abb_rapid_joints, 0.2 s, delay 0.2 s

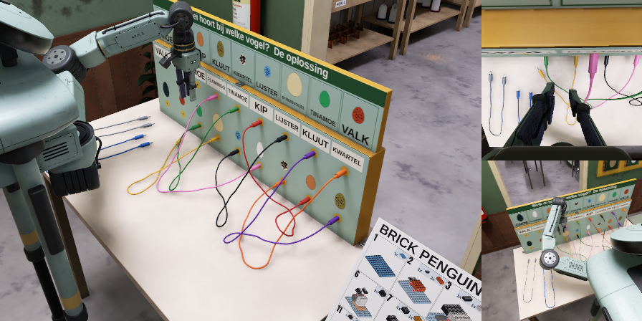R joints -72 109 69 97 -111 -106 -32, 674 154 228, 4 0 -100, -1 -100 0, 26. Torso joints 607. Base. Camera -58 -990 922, 52 63 -58, 77 -64 0
MoveAbsJ [-71.8,108.7,68.7,97.4,-111.2,-105.8,-31.6], vmax, fine, tool0;
g_MoveTo 25.6;
Set_torso [606.5];
Set_base [0.0,0.0,0.0];

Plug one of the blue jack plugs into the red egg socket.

MoveAbsJ [-87.1,103.6,72.1,109.8,-107.8,-97.7,-22.3], vmax, fine, tool0;
Set_base [0.2,0.0,0.0];
